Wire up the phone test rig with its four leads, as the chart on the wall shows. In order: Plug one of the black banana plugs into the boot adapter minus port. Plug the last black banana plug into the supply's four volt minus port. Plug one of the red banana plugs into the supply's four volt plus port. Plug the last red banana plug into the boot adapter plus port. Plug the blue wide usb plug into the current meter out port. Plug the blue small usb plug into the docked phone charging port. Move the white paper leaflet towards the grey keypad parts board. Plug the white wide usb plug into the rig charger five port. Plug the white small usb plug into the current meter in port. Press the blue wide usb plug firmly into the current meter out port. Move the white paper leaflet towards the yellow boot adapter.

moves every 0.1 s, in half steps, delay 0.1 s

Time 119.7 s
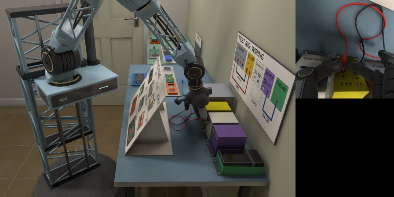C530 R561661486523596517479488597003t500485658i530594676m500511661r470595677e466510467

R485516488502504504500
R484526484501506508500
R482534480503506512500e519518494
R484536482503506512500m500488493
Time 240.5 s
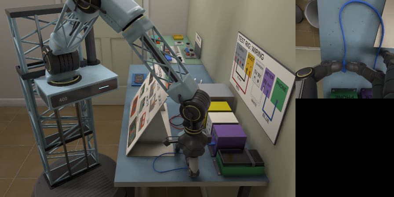C530 R539671418503600507498493600008t500482658i530603672m500513659r470602673e461521448

Ri500520485r500519486
Ri500512490
Ri500503497r500502498
Ri500505496
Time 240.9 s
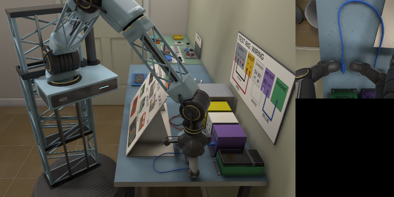C530 R539671418503600506498494600021t500477657i530622660m500521660r470622659e461521448

hold
R500500500i500503497r500505496
hold
Rr500503497
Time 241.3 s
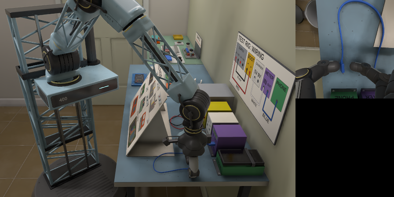C530 R539671418503600506498494600022t500476658i530625656m500522660r470622659e461521448

hold
hold
hold
hold
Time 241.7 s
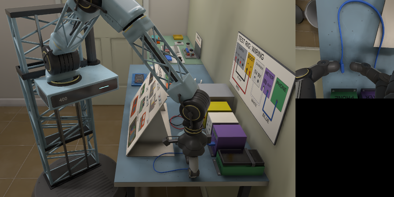C530 R539671418503600506498494600022t500476658i530625657m500522660r470625656e461521448

hold
R500486500
R500476502t500502500m500498500
R500478516496498498500t500505500m500495500
